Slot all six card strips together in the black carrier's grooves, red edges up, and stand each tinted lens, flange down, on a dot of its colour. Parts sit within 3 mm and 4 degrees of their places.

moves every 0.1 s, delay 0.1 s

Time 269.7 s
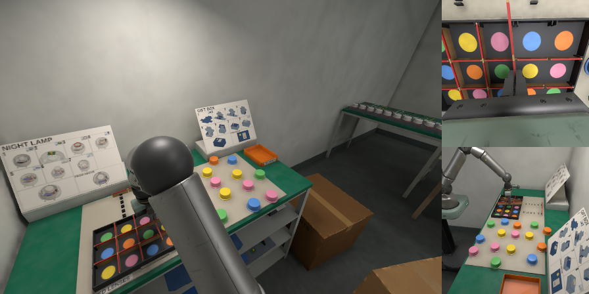C531 R431662370496600507584500554003e477547310

R504503495499503500500
R502502498
hold
hold
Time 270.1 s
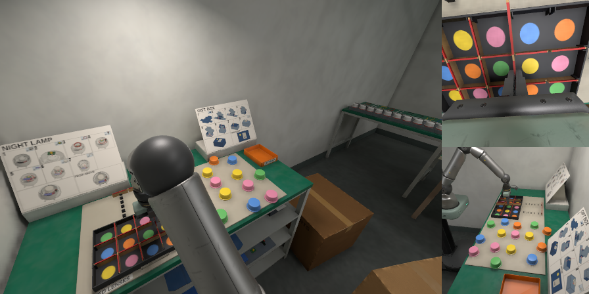C531 R432663368496600506586500552003e477547310

hold
R500504500
R500508499
R500510499
R501509499
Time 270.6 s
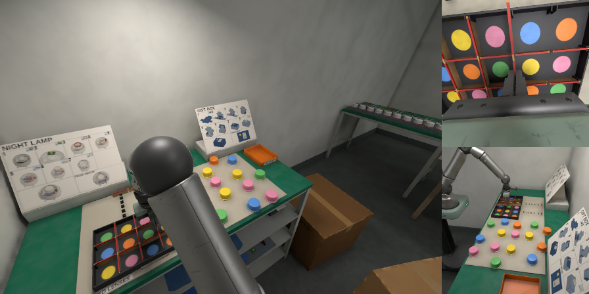C531 R432666368496600506586500552003e476548310

R502507498
R502505497
R501506497500500500500
R500508499498500499500
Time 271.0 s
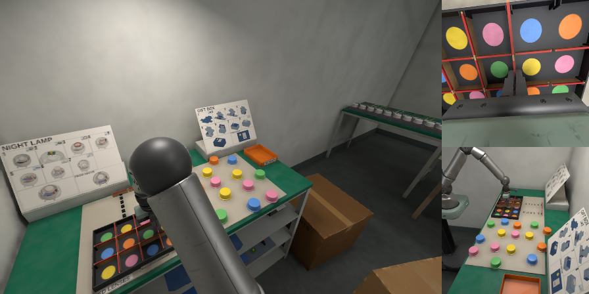C531 R433668367496600506586500552003e475548311

R500510500497500498500
R500511501496500498500
R500510501497500498500e491508505
R500510501
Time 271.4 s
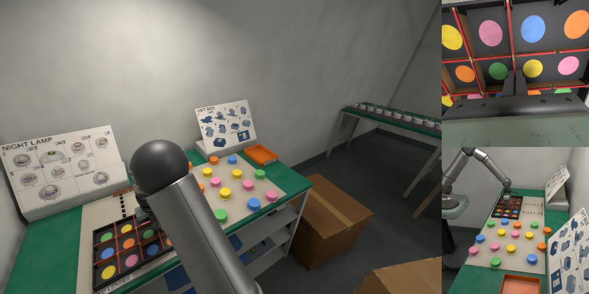C531 R433673367500600500586500552003e472552314

hold
R500503500
hold
hold
R500500500
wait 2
